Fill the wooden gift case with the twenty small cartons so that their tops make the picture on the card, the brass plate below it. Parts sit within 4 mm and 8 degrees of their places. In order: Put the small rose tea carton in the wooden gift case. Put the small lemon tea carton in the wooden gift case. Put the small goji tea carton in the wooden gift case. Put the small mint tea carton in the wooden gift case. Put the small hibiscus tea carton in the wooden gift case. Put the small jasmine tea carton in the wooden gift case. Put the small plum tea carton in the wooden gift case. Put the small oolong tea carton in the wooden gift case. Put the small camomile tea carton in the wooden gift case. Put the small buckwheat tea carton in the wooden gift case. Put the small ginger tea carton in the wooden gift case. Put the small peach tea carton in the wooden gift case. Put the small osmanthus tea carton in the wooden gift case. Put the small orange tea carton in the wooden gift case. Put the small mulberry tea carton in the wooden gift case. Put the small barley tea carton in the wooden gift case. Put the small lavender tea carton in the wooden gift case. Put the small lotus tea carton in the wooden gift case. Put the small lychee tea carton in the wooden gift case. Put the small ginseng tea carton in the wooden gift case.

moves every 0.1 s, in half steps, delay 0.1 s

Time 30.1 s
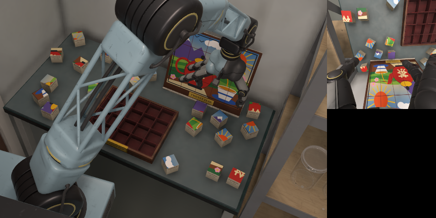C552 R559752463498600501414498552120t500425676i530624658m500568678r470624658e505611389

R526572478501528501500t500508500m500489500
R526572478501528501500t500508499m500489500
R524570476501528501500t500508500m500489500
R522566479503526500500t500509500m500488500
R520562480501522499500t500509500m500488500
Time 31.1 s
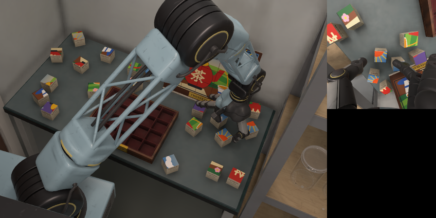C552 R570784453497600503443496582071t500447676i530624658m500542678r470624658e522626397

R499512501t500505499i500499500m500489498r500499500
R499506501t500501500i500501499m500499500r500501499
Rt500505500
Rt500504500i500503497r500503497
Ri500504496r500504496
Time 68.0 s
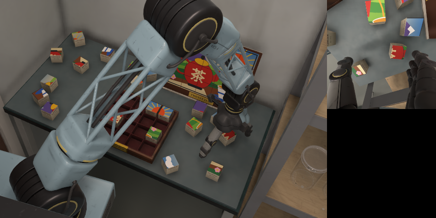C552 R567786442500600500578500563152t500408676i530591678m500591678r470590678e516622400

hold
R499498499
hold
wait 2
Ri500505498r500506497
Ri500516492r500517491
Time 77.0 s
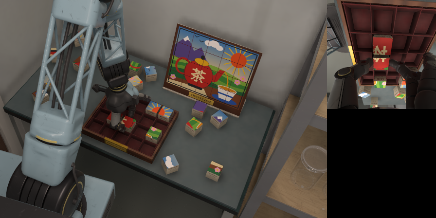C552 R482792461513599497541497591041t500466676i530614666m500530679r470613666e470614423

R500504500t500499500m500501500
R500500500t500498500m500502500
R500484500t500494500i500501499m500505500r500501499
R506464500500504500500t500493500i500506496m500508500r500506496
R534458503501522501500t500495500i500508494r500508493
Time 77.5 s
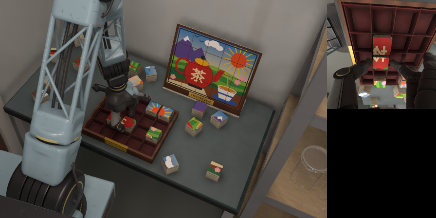C552 R483790461513599497541497591049t500462676i530614666m500534679r470614666e470614423

R568466509503542503500i500508494r500508493
R603476514506562506500i500505496r500506495e570502466
R621482516508576509500i500503497
R633488516511586509500r500502498
R636492519513592507500
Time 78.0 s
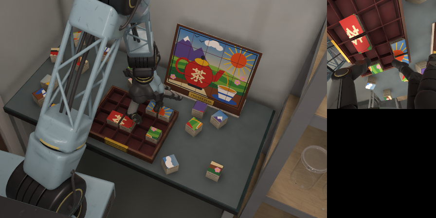C552 R501783463508600496574496567057t500459676i530623659m500539679r470624658e483612413

R634496517513594504500
R636500516513592502500
R636502516514592497500
R634504517514592497500
R628506517514588495500e532530522
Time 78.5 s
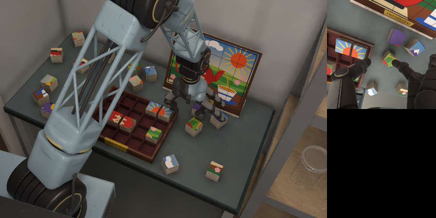C552 R539782469504600504598497481058t500458676i530624657m500539679r470624657e497617412

R624510516510582493500e526534530
R609514514509570492500
R586516514507556493500
R548516509503532494500
R517516503
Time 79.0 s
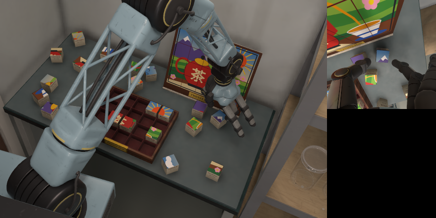C552 R567786473511599507568497426058t500458676i530624657m500539679r470624657e504626419

R499512501
R496508499
hold
hold
R500500500
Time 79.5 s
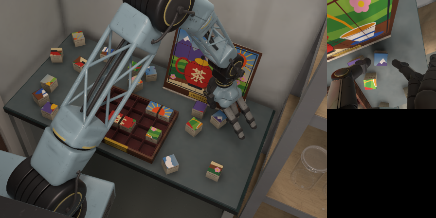C552 R568788473512599506567496425058t500458676i530624657m500539679r470624657e504628422

hold
R500502500t500502500m500497500
R499514501t500505500m500494500
R499526501t500505500
R499530501t500506500m500494500
R500522500t500506500m500494500
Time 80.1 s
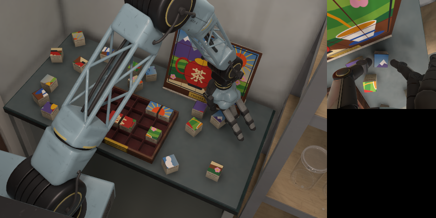C552 R567792473512599506567496426049t500462676i530624657m500534679r470624657e505630424

R500514500t500506500m500494500
R500508500t500506500m500494500
Rt500502499i500499501m500496499r500499501
R500496500t500502499i500495504m500495498r500497503
R500474500i500493506r500496504
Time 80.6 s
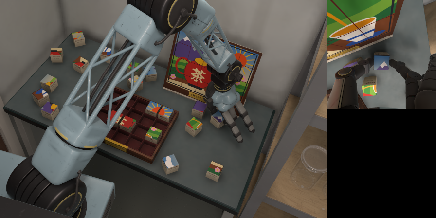C552 R567794473513599506567496426040t500467676i530624657m500530679r470624657e507632425

R494448500i500492506r500494505
R469436505503496500500i500494505m500496499r500492506
R439438512501494501500
R408450520500490500500
R387458524499488499500i500498501r500498502
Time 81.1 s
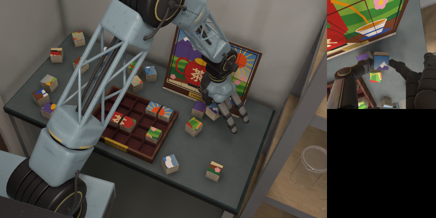C552 R562783474512599508568497427040t500466676i530615665m500530678r470615664e499624420

R372472527500484500500e427462493
R369480529499484501500e434468495
R369490529499482501500
R368496531499482501500
R367502529499480501500
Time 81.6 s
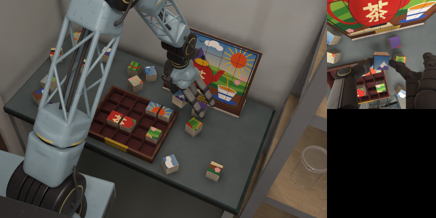C552 R527776482512599509579496438040t500466676i530613666m500530678r470614666e481614419

R368504531500480500500
R368508531501482501500
R367512529500484503500
R369514529499484501500e445502518
R375516529500484500500
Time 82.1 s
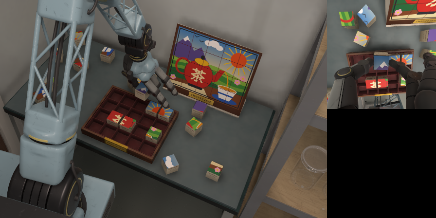C552 R493777489510599510587497451040t500466676i530613666m500530678r470614666e463612423

R389518527501488501500
R411518520500492503500
R449518511
R482518504500498500500
R500514500
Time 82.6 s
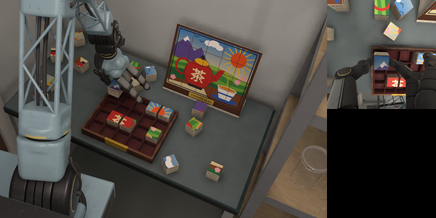C552 R471782494509599511591497458040t500466676i530613666m500530678r470613666e451614428

hold
hold
R501500499
hold
hold
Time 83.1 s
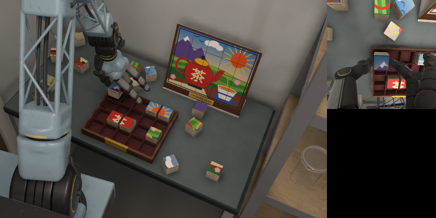C552 R471784494509599511591497459040t500466676i530613666m500530678r470613666e451615429

R500512500500498500500
R500524500
R501532501
R501528501
R500522500
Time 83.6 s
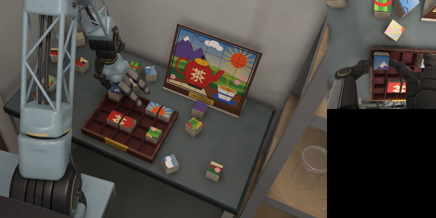C552 R471788494509599511591496459040t500466676i530613666m500530678r470613666e451617432

R500514500
R500506500
hold
hold
R500502500t500502500m500498500
R500504500t500499500m500499500
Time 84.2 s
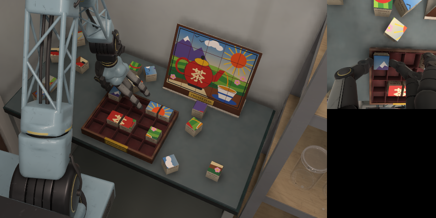C552 R471791494509599511591497459040t500466676i530613666m500530678r470613666e451619435

R500504500m500501500
R500504500t500499500
R500504500t500499500m500501500
R500500500t500498500m500501500
R500482500t500495500m500505500r500501499
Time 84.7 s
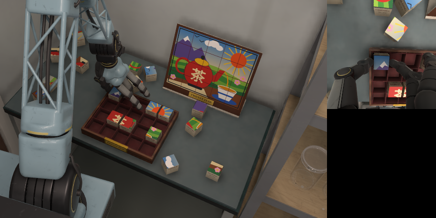C552 R471792494509599511591497459043t500465676i530613666m500531678r470613666e451620436

R497464503t500493500i500506496m500508500r500506496
R479460521500502500500t500495500i500508494r500508493
R456468543499504501500i500508493r500508493
R433480568500508503500i500506495r500506495
R420488581501510501500e453520523
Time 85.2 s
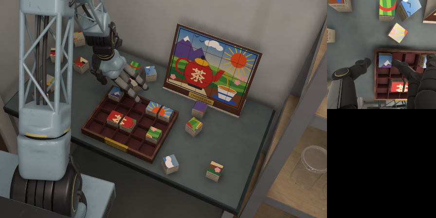C552 R466785498508599511591497458057t500459676i530620661m500539679r470620660e448617432

R411494589501512501500
R407498593501512501500
R408504592503510503500
R414508587503510503500r500500499
R427510574503508503500
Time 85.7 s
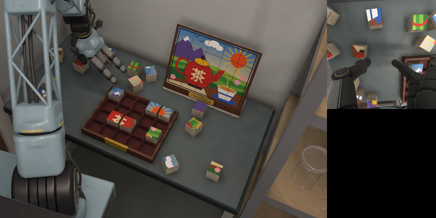C552 R444784521508599510586498449057t500459676i530624657m500539679r470624657e434625440

R443514559501508501500r500501499
R468516534
R490518513
R500512500
R501508499
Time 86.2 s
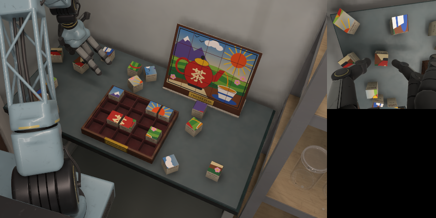C552 R432788533508599510583499445057t500459676i530624657m500539679r470625656e426634447

hold
hold
hold
R500512497t500502500m500498500
R497526497500502500500t500506500m500494500
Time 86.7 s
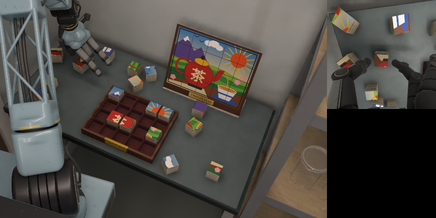C552 R432789533508599511583500445057t500459676i530624657m500539679r470625657e426634448

R497530497
R499522499t500506500m500494500
R499514499t500506500m500494500
R500508500t500506500m500494500
R500504500t500506500m500494500
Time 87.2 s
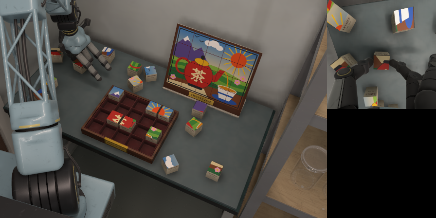C552 R431795533508599511583500444042t500466676i530624657m500531679r470625657e425637450

R501496499t500502499m500495498r500499501
R501474499t500502499i500496504r500495505
R501450499500498500500i500494505r500493506
R509438486503480500500m500496499e530454465
R516446471501460499500i500496503e554448461
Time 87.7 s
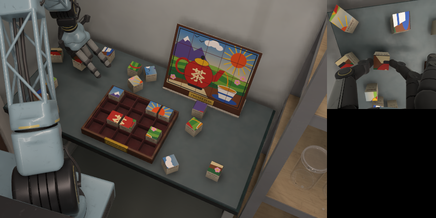C552 R431788532508599511584500446040t500467676i530620661m500530678r470620661e425634448

R529456455500440500500i500496503r500496503e574446459
R533464445500428500500i500495503r500496503e584448457
R536472440500426500500
R536478440500428500500
R535484441497430500500
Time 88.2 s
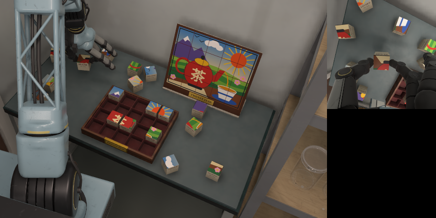C552 R439778520501599515600499499040t500467676i530613666m500531678r470615665e442621437

R535488441497434500500
R535488441499436501500
R533490440499436501500
R536492440500438500500
R536496440499440501500
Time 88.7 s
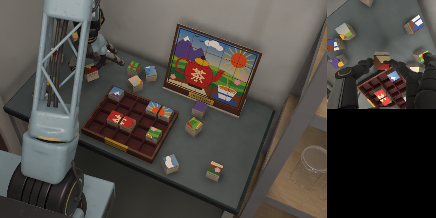C552 R447775504493599513583499556040t500467676i530613666m500531678r470614665e463615427

R538496438499438501500e580496461
R538496435497436500500e578498460
R538498433499436499500
R538498433500434500500
R540500433499432501500
